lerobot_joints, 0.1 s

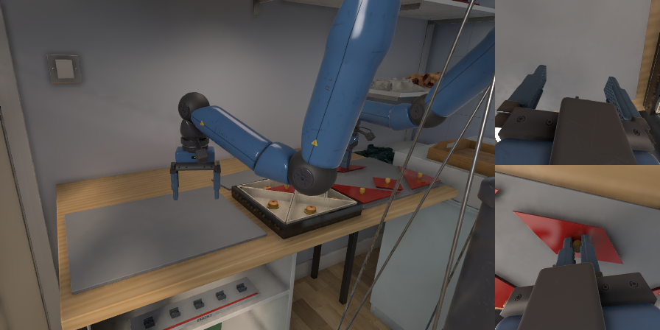R joints -5 34 54 0 -89 -31, 629 -163 32, 0 0 -100, 59 -81 0, 14. L joints 41 4 109 0 -113 -50, 358 461 87, 0 0 -100, -15 -99 0, 94. Torso joints 734. Base. Camera -404 554 438, 90 -27 -33, -28 -96 3
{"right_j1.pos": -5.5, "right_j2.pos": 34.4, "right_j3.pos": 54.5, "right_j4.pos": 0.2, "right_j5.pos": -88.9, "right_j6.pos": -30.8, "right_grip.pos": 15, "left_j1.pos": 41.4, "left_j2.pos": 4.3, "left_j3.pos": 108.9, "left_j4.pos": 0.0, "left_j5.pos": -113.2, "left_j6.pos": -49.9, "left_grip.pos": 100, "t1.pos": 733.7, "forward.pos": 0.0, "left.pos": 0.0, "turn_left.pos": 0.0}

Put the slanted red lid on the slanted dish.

{"right_j1.pos": -5.5, "right_j2.pos": 34.2, "right_j3.pos": 55.8, "right_j4.pos": 0.1, "right_j5.pos": -90.1, "right_j6.pos": -30.8, "right_grip.pos": 7, "left_j1.pos": 41.4, "left_j2.pos": 4.3, "left_j3.pos": 108.9, "left_j4.pos": 0.0, "left_j5.pos": -113.2, "left_j6.pos": -49.9, "left_grip.pos": 100, "t1.pos": 733.7, "forward.pos": 0.0, "left.pos": 0.0, "turn_left.pos": 0.0}
